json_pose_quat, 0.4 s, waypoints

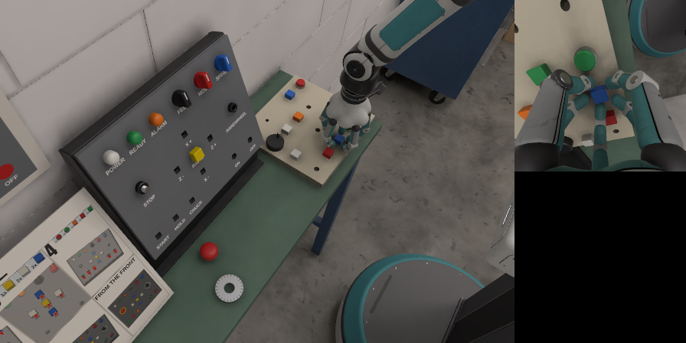R 526 -11 16, 0 0 -100, -29 96 0, 34, tips 0 -25 146, 24 -8 146, 15 21 146, -15 20 147, -24 -8 147. Base. Camera 341 665 831, 30 -47 -83, -82 -58 4
{"arm": {"position": [0.526, -0.011, 0.016], "rotation": [0.000, 0.148, -0.989, -0.002], "gripper": 0.034, "thumb": [0.000, -0.025, 0.146], "index": [0.024, -0.008, 0.146], "middle": [0.015, 0.021, 0.146], "ring": [-0.015, 0.020, 0.147], "little": [-0.024, -0.008, 0.147]}, "base": [0.000, 0.000, 0.000]}

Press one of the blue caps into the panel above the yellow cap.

{"arm": {"position": [0.526, -0.011, 0.015], "gripper": 0.024, "thumb": [0.000, -0.019, 0.147], "index": [0.018, -0.006, 0.147], "middle": [0.011, 0.015, 0.147], "ring": [-0.012, 0.015, 0.147], "little": [-0.017, -0.006, 0.147]}}
